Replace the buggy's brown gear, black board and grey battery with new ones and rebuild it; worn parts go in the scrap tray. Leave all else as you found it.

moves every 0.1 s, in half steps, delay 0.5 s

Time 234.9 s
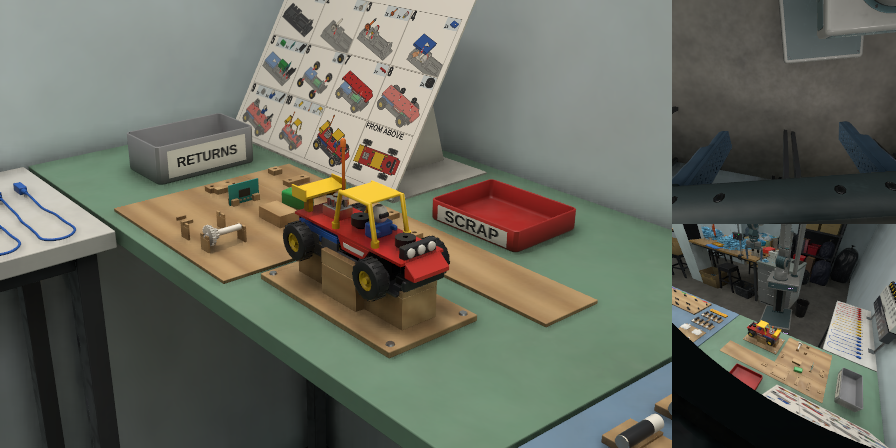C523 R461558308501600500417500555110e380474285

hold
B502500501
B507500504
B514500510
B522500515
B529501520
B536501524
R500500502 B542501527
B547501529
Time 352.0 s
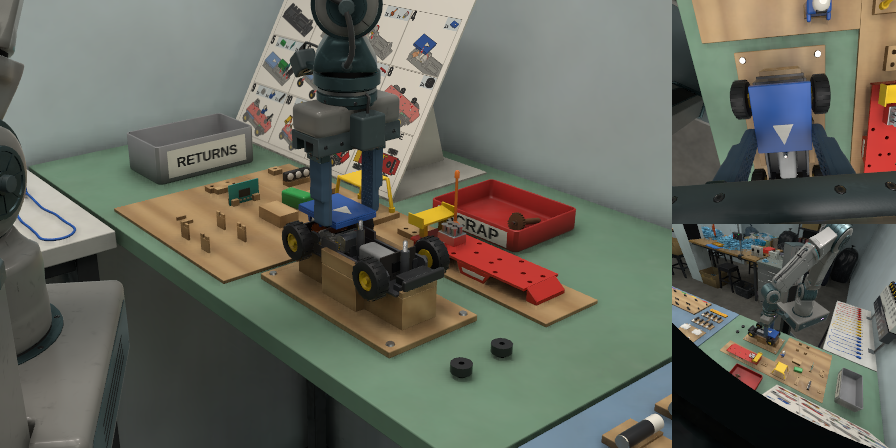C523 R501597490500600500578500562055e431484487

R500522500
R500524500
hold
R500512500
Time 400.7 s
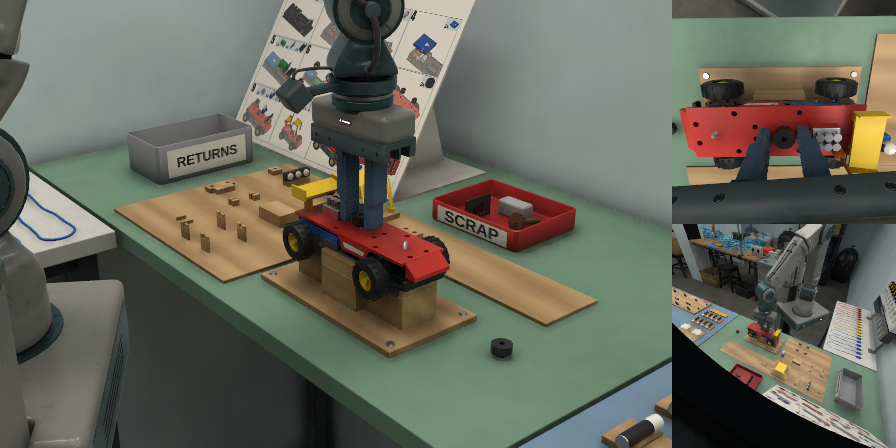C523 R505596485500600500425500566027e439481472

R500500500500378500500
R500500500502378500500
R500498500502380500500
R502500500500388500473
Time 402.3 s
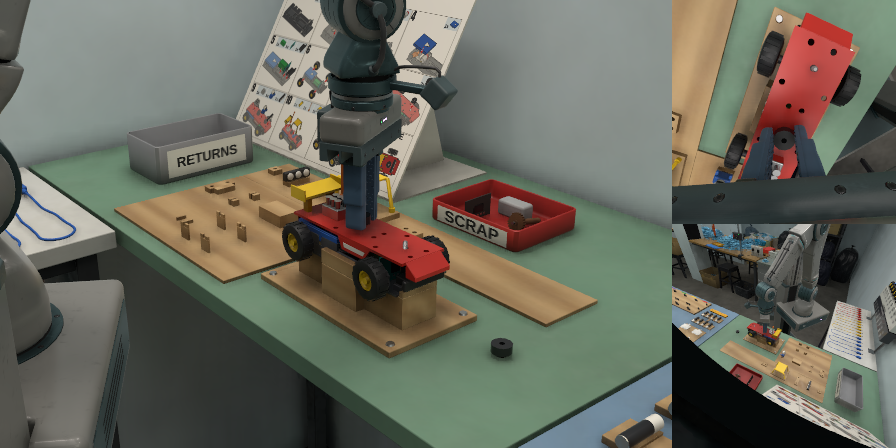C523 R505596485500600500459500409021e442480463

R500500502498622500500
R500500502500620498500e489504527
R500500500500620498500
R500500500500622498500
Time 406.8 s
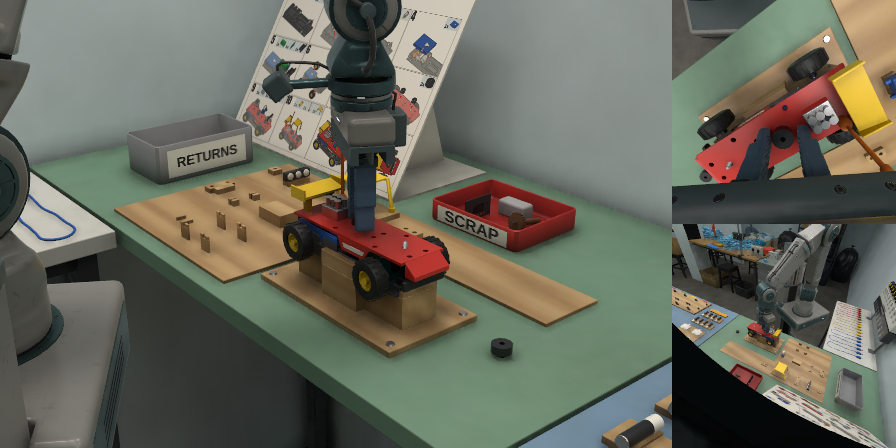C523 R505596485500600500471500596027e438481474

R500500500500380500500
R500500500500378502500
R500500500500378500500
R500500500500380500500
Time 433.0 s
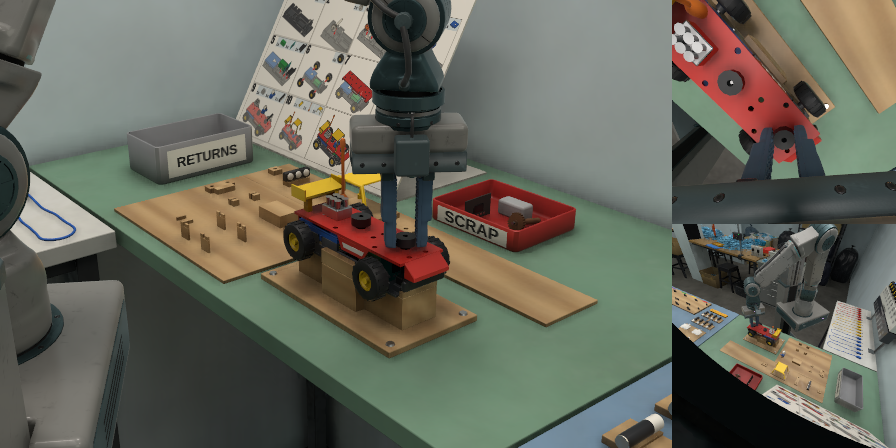C523 R516596471501600500600499494020e445487482

hold
R500500498498498502510
R500500498500498502507
R500500498500500500500
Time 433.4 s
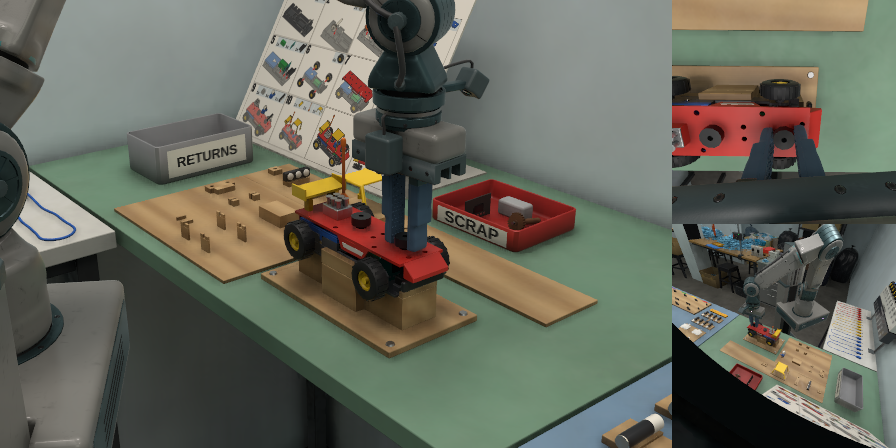C523 R516596471500600500566500425020e444491491

hold
R498500502500496500500
R500500500500460500500
R500500500500412500500
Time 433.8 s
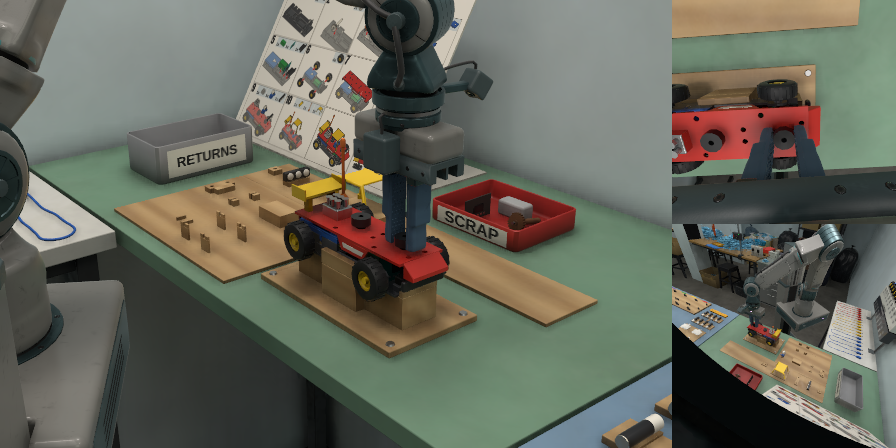C523 R516596471500600500564500423022e444491492

R500500500500386500500
R500500500500380502500
R500500500500378502500
R500498500502378500500
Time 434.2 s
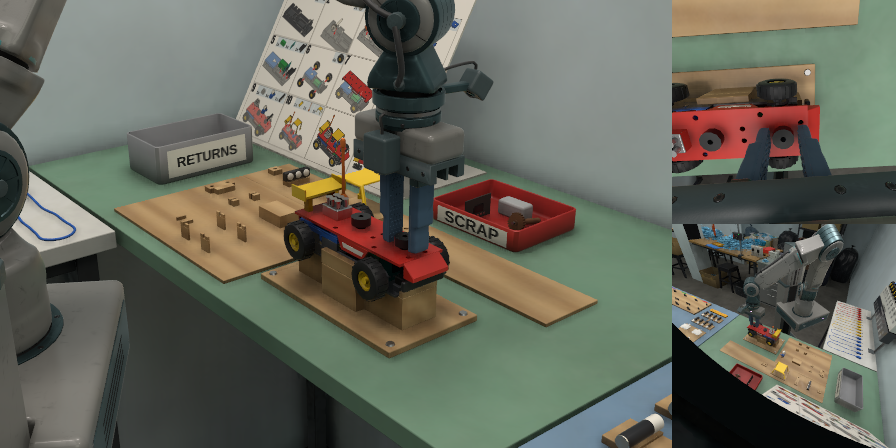C523 R516596471500600500565500424027e444491492

R500498500502378500500
R500500500500380500500
R500500500500380500500
R500500500500378502500
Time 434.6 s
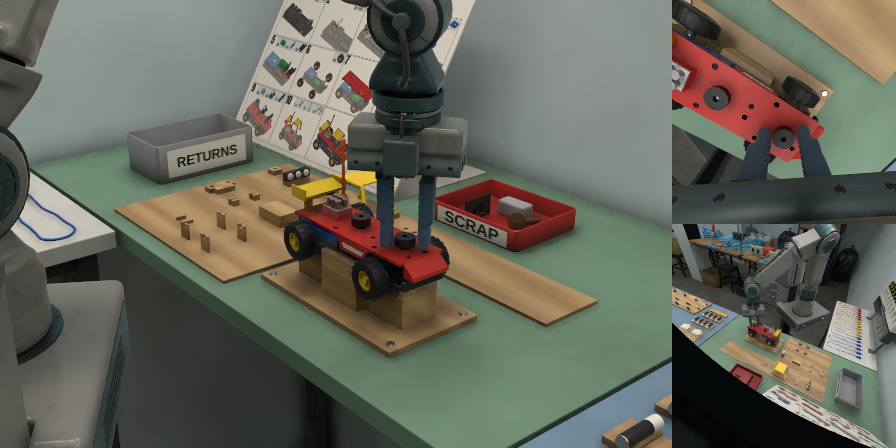C523 R516596471500600500599500487027e445487483

R500500500500378502500
R500500502500380500500
R500498500502380500500
R500498498502378500500
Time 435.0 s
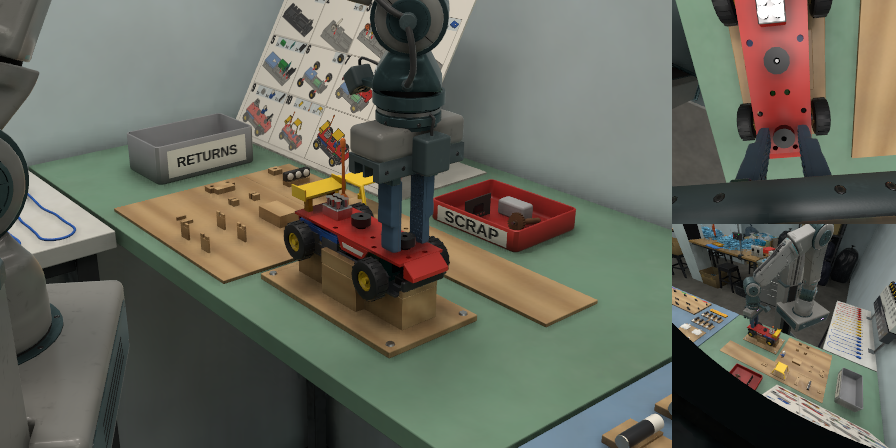C523 R516596471500600500572500569027e446484475

R500500500500378500500
R500500500500380500500
R500500500500380502500
R500500500500378502500
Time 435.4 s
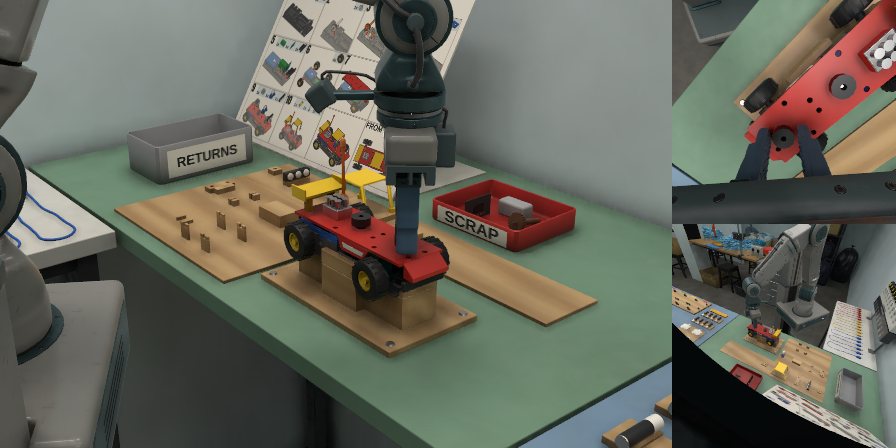C523 R516596471500600500491500600027e447483469

R500500500500378500500
R500500500502380500500
R500500500502380500500
R500500500500378500500
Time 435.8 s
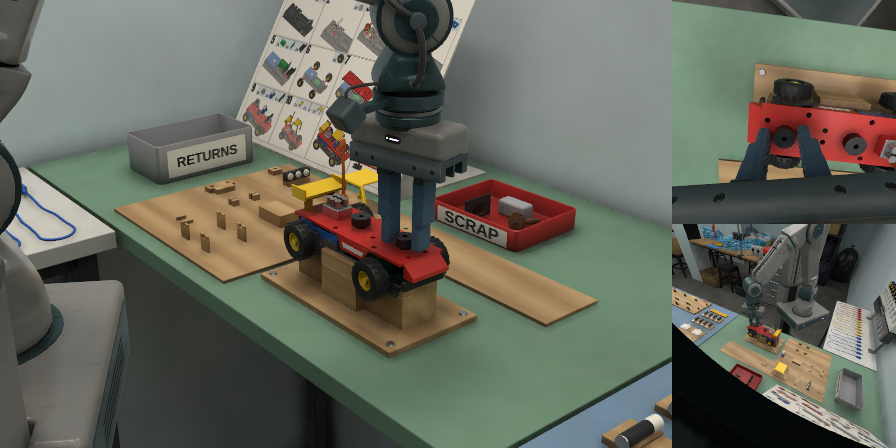C523 R516596471500600500417500556027e448482463

R500500500500378500500
R500500500502382500473
R500500500502420500500
R500500500500466500500
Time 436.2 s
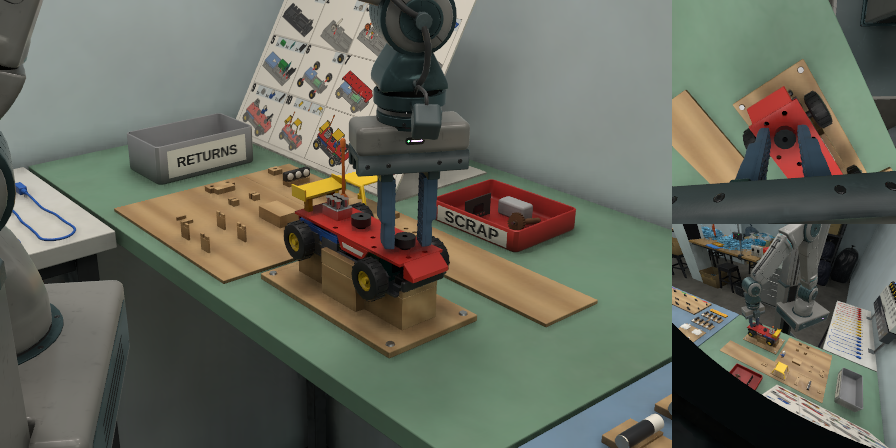C523 R516596471500600500402500481027e449482459

hold
R500500500500504500500
R498500500500540500500
R500500500500588500500
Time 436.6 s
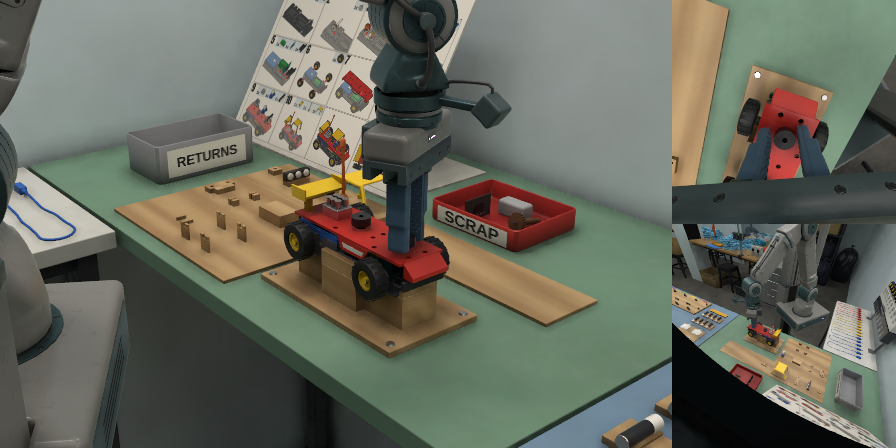C523 R516596471500600500463500407021e450482455

R500500500500614500500
R500500500498620500500
R500500500498622500500
R500500500498622500500
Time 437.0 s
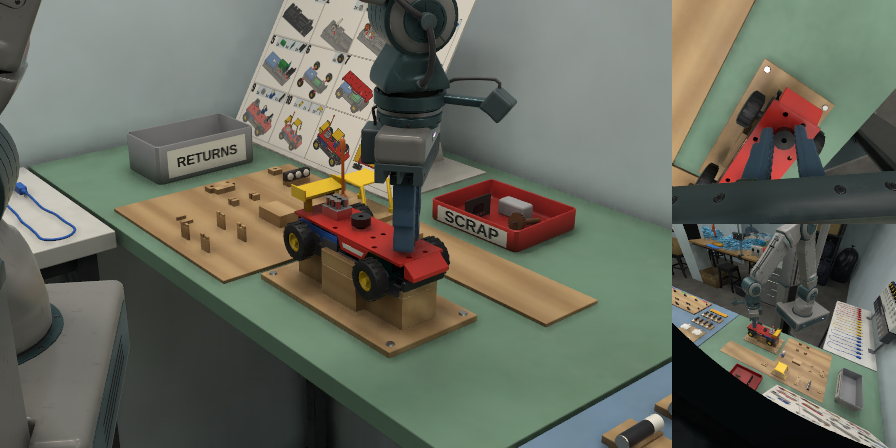C523 R516596471500600500476500403020e450482454

R500500500500622500500
R500500500498620500500
R498500500498620500500
R500500500498622500500
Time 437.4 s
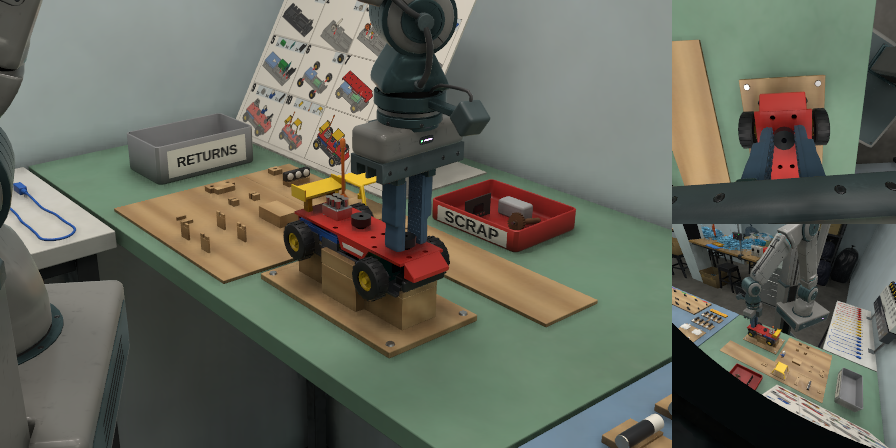C523 R516596471500600500417500444020e449482458

R500500500500622500500
R500500500500622500500
R500500500498622500500
R500500500498620500500e498504521
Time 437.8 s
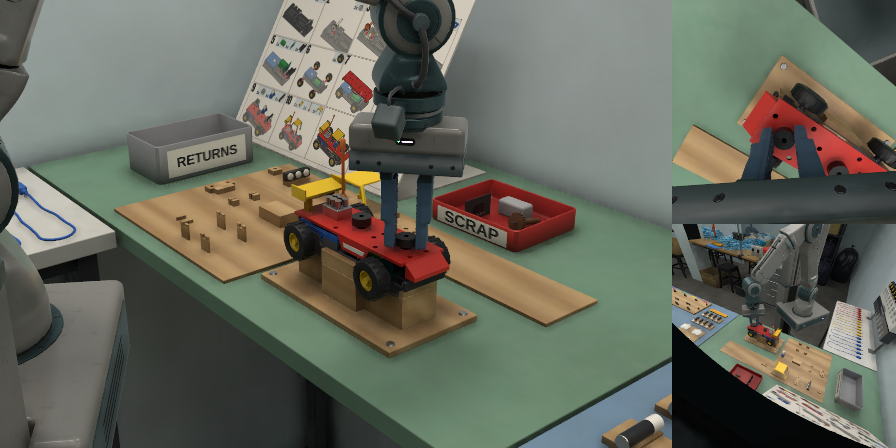C523 R516596471500600500405500530020e448482462

R500500500500620500500
R500500500500622500500
R500500500498622500500
R500500498498622500500
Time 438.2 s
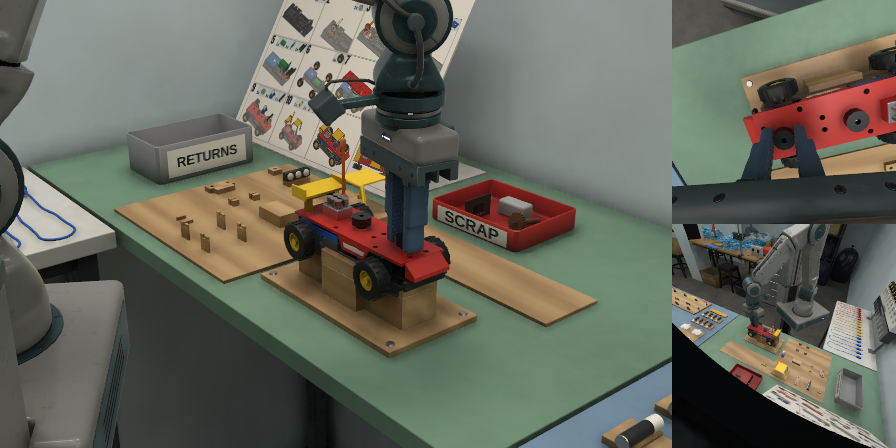C523 R516596471500600500464500593020e447483467

R500500498498622500500
R500500498498620500500
R500500498498620500500
R500500498498622500500
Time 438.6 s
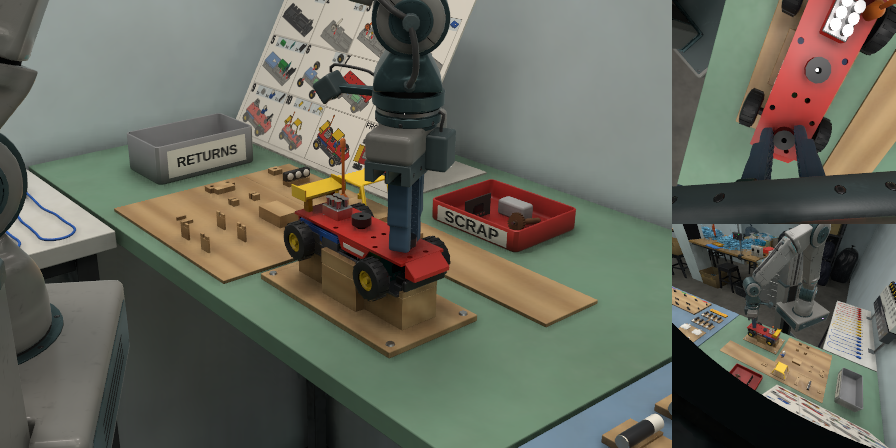C523 R516596471500600501550499587020e446484472

R500500498498622500500
R500500498498618500500
R500500498500580500500
R500500500500534500500
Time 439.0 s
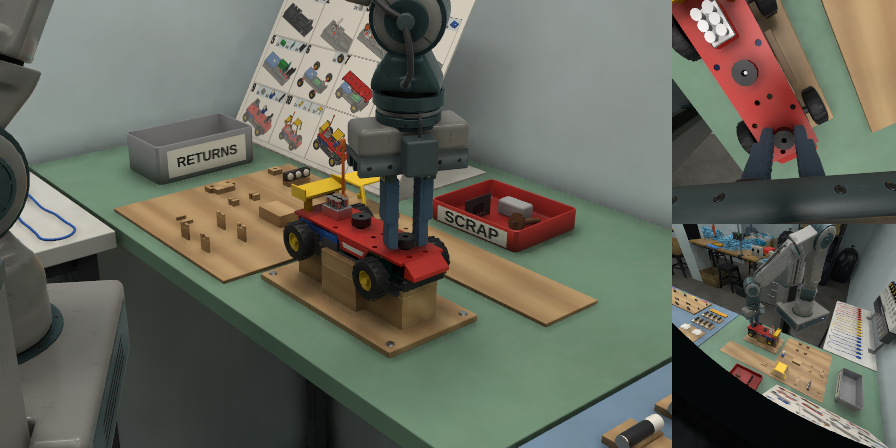C523 R516596471500600500599500516020e445486480

hold
hold
R500500500500500500510
R500500500500500500506
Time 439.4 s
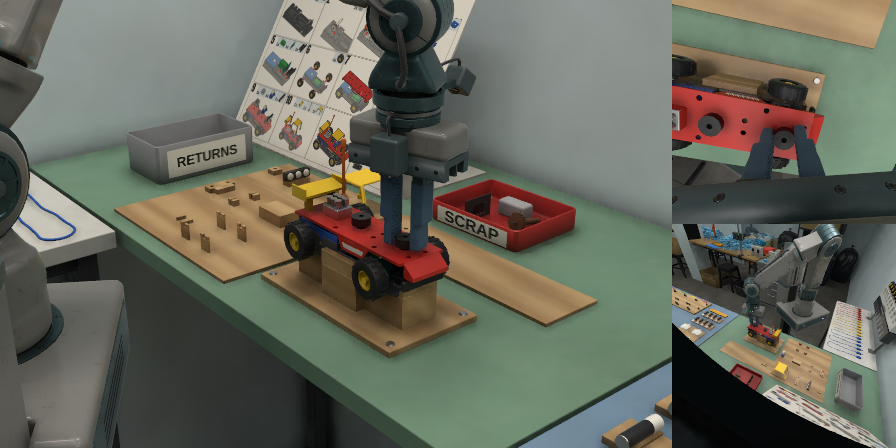C523 R516596471500600500575500434020e444490490

hold
hold
R500500500500496500500
R500500498500460502500
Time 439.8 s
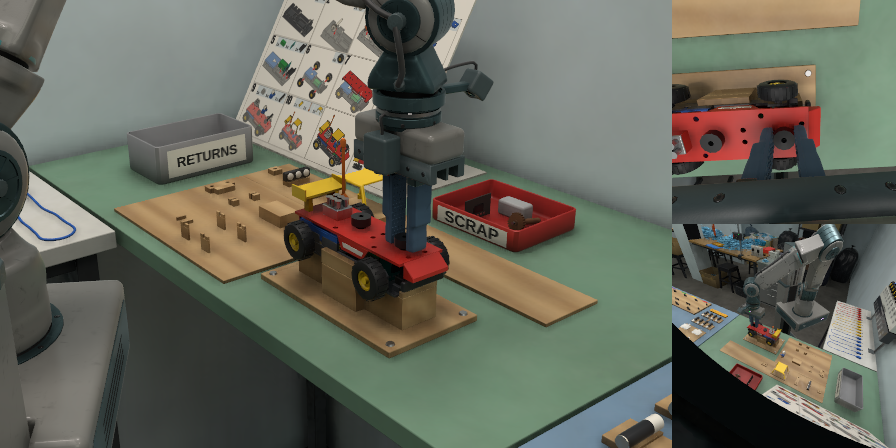C523 R516596471500600500564500423020e444491492

R500500498500412502500
R500498498500386500500
R498498500502380500500
R500500500502378500500
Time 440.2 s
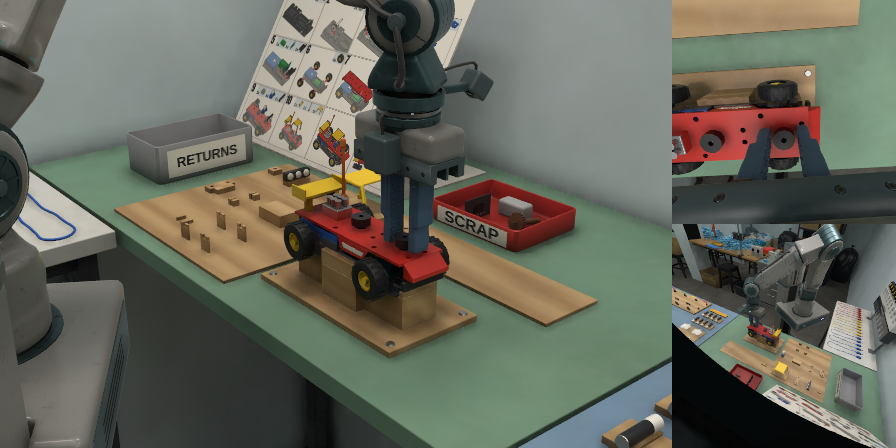C523 R516596471500600500564500423026e444491492

R502500500500378500500
R500500502500378500500
R498500502500380500500
R500500498500380500500
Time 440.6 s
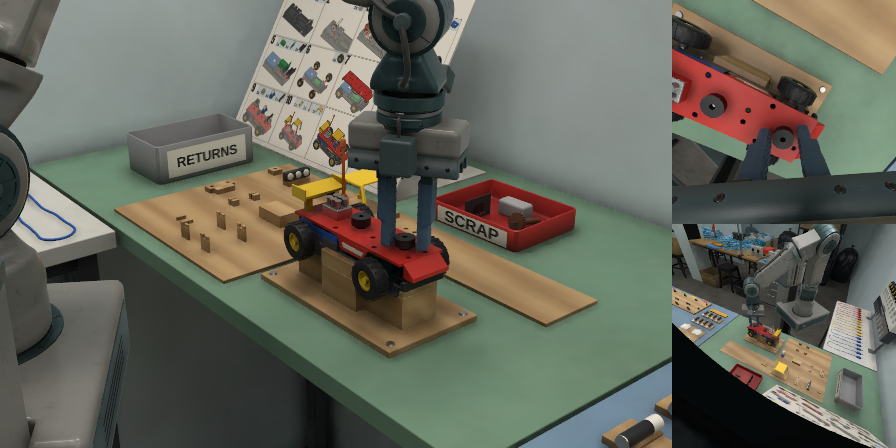C523 R516596471500600500597500476026e445488485

R500500498500378502500
R500500500500378502500
R500500500502380500500
R500498500502380500500
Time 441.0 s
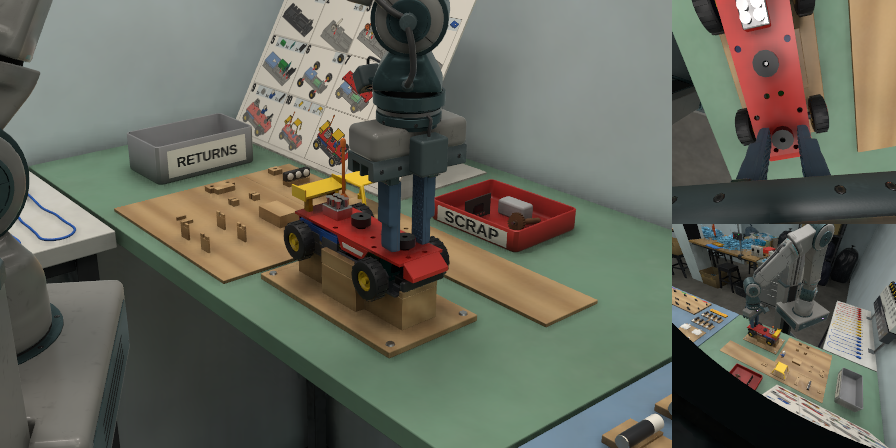C523 R516596471500600500579500561026e446485476

R500498500500380500500
R500500500500378500500
R500500500500378500500
R500500498500380500500
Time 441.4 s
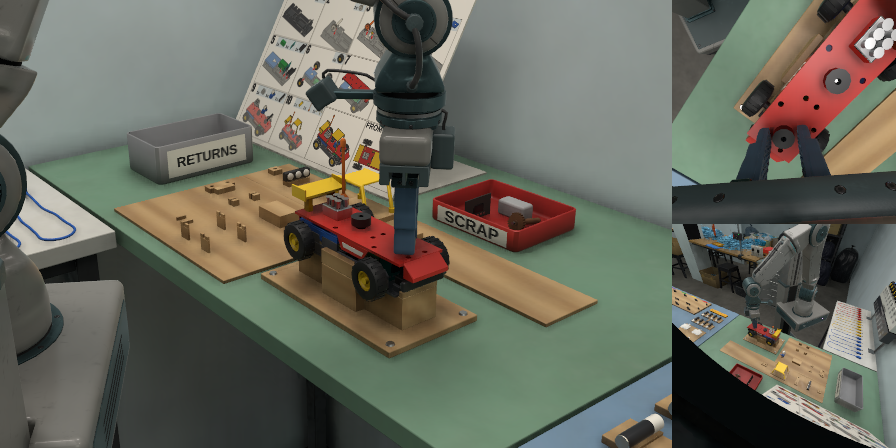C523 R516597471500600500502500600026e447483470

R500500500500380500500
R500500500500378502500
R500500500500378502500
R500500500500378500500
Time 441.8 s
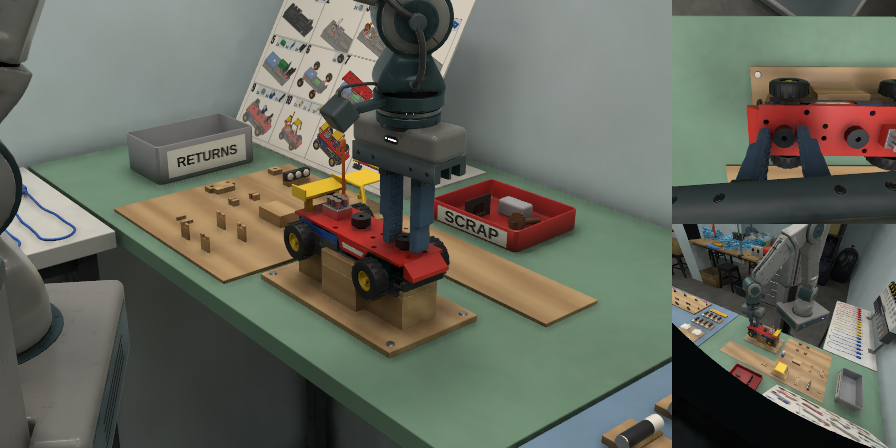C523 R516596471500600500423500564026e448482464

R500500500502380500500
R500500500502380500500
R500500500500382500491
R500500500500418500500
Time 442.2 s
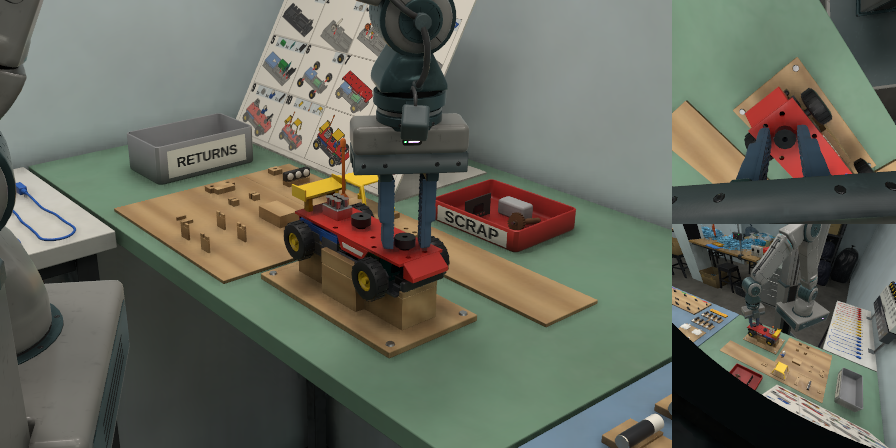C523 R516596471500600500402500481026e449482460

R500500500500466500500
hold
R500500500500504500500
R500500500500540500500
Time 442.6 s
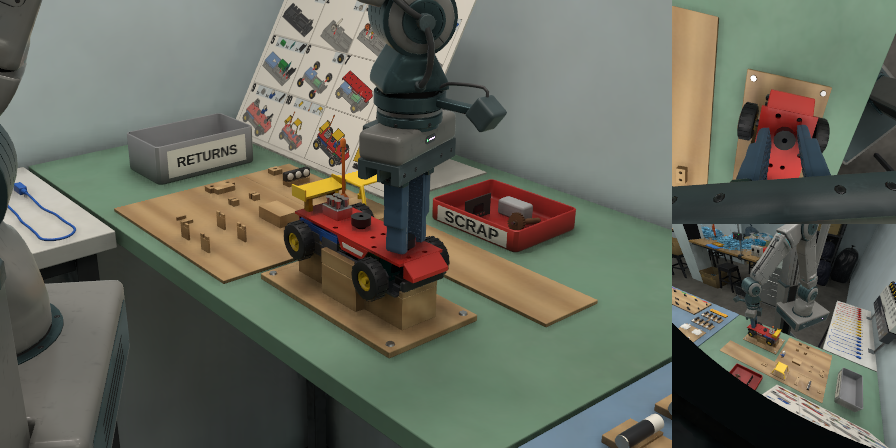C523 R516596471500600500453500412026e450482456

R500500500500588500500
R500500500500614500500
R500500500500620500500
R500500500500622500500
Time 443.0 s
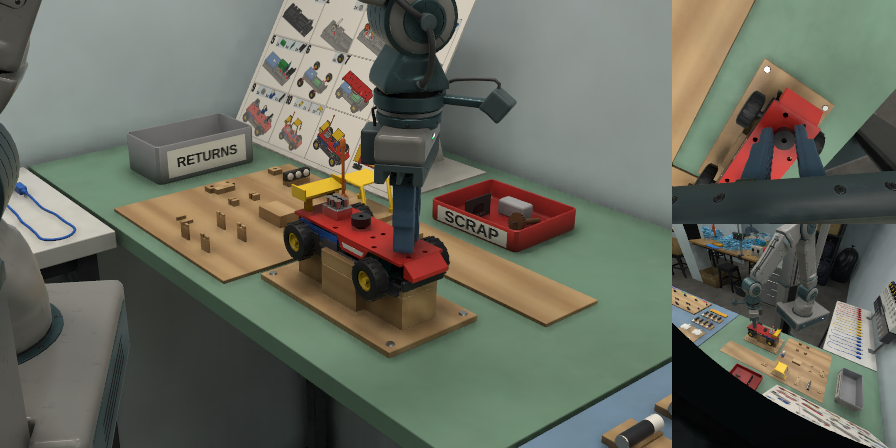C523 R516596471500600500477500403021e450482454

R500500500498622500500
R500500502498622500500
R500500500498620500500
R500500500500620500500
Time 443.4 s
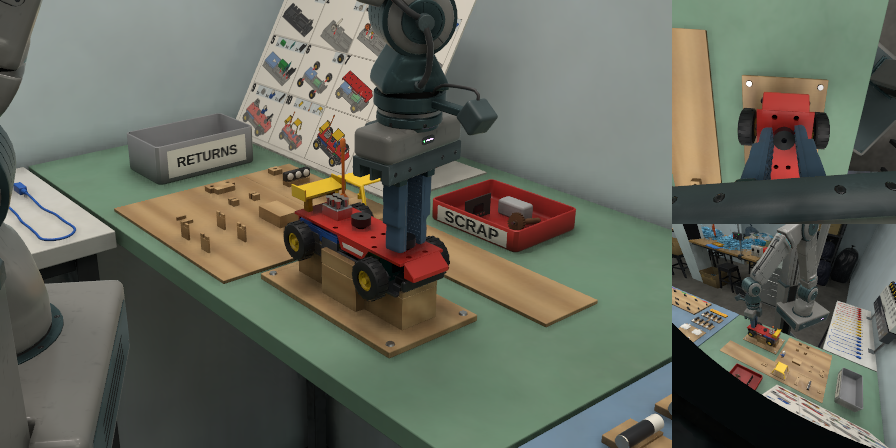C523 R516596471500600500431500428021e450482456

R500500500500622500500
R500500502500622500500
R500500500498622500500
R500500500498620498500
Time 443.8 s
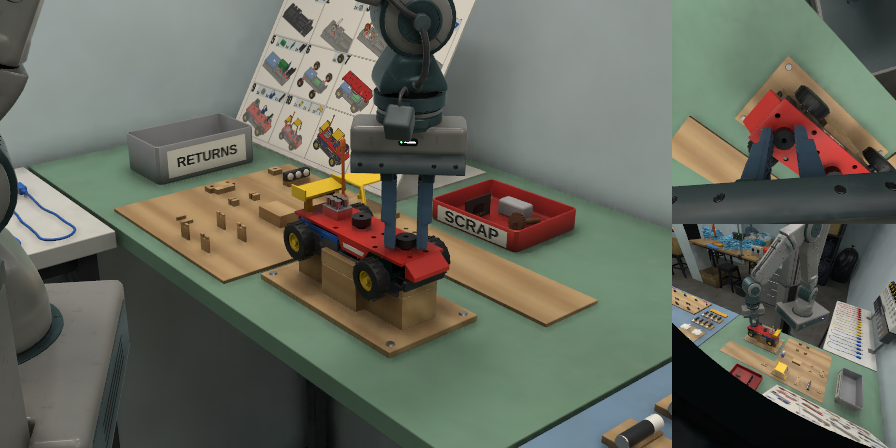C523 R516596471500600500402500520021e449482461

R502500500498620498500e496504519
R502500500500622500500
R502500500500622500500
R502500500498622498500
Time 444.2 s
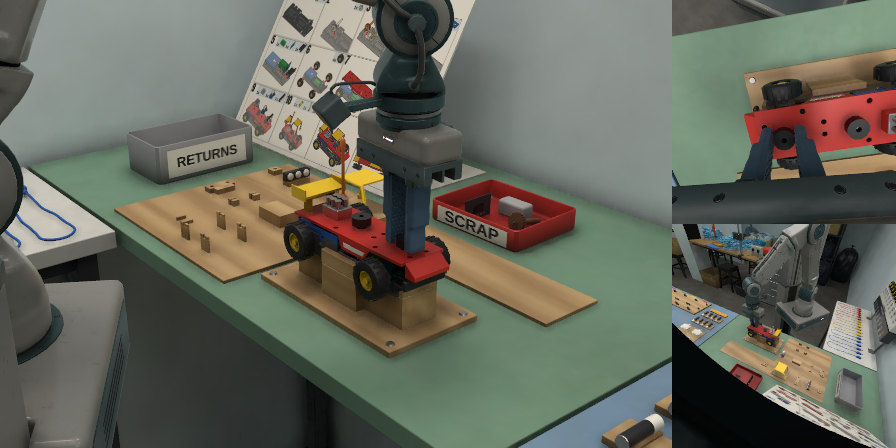C523 R516597471500600500454500589021e448483466

R500500498498622498500
R500500498500622500500
R500500500500622500500
R500500502498622500500
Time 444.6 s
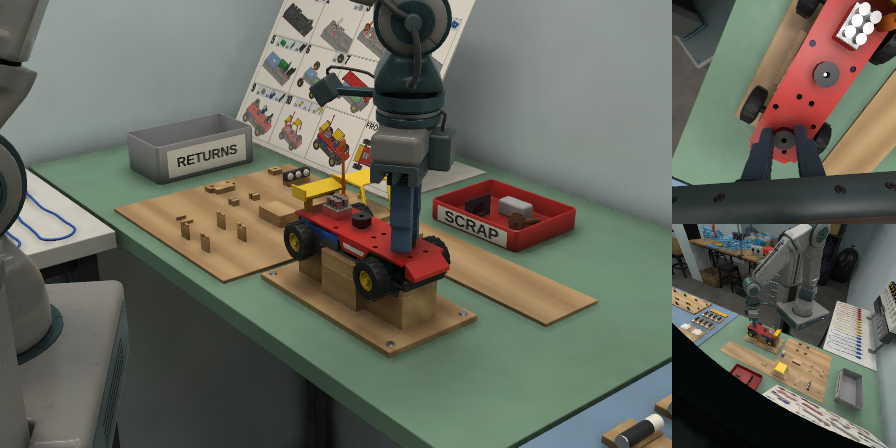C523 R516597471500600501540500592021e447483471

R500500502498622500500
R500500500500622500500
R500502500500618500500
R500500500500582500500
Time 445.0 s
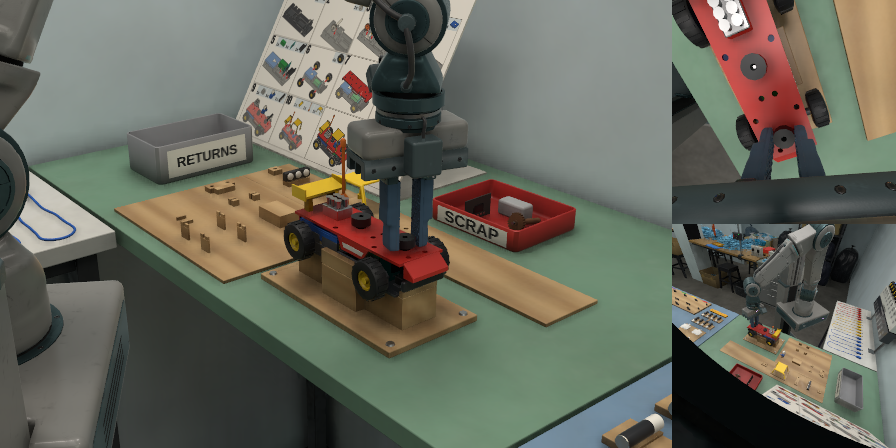C523 R516597471500600500596500527021e446485477

R500500500498534498500
hold
R500500498500502500500
hold
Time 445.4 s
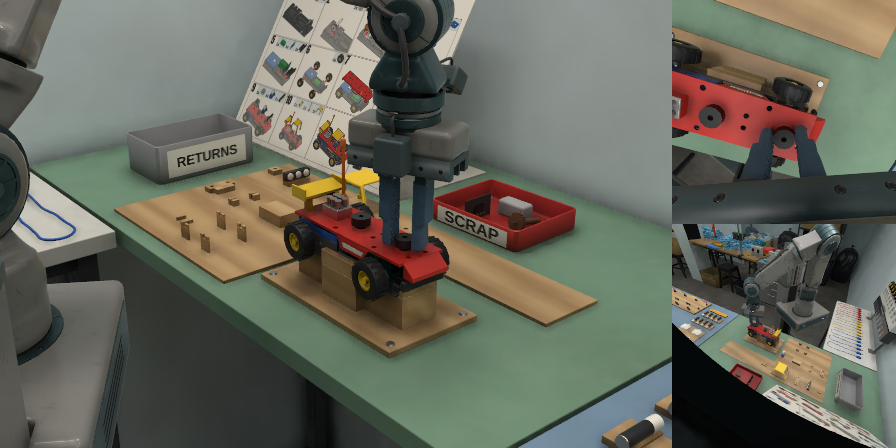C523 R516596471500600500582500442022e445489487

R500500500500500500510
R500500500500500500506
hold
hold
hold
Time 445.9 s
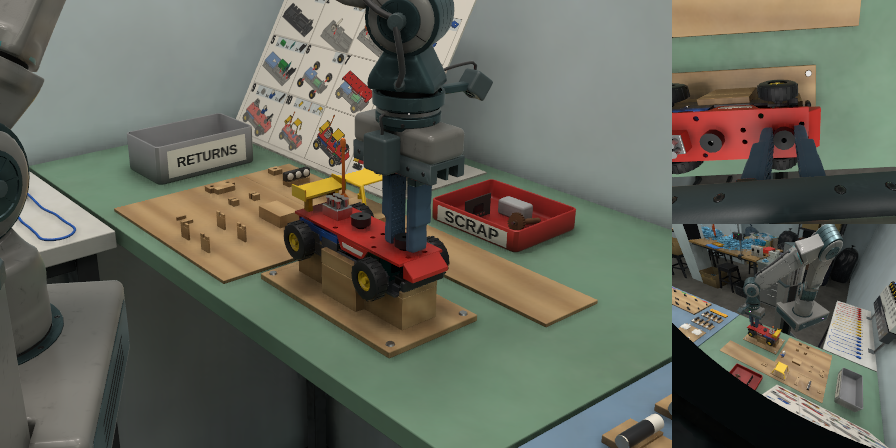C523 R516596471500600500564500423021e444491491

R500488500
R500472502
R502468520500498500500
R503474546500496500500
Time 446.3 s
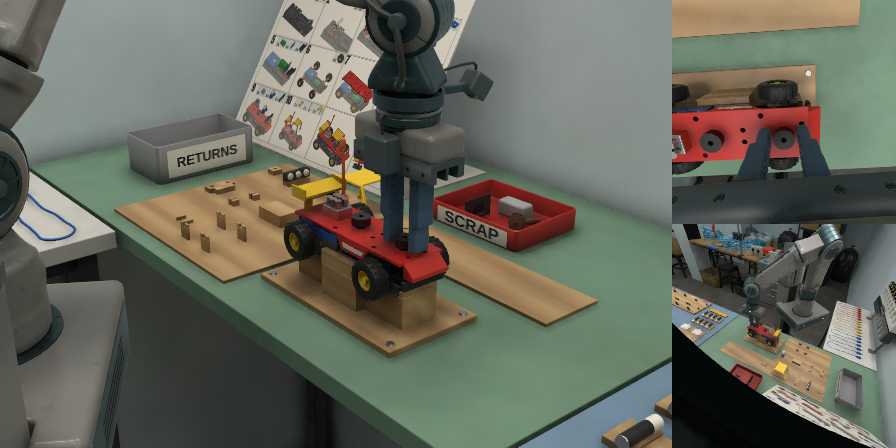C523 R516597471500600500564500423027e444491491

R506486578500480500500
R502496604500462500527
R497504619500450500500
R490508624500446500500
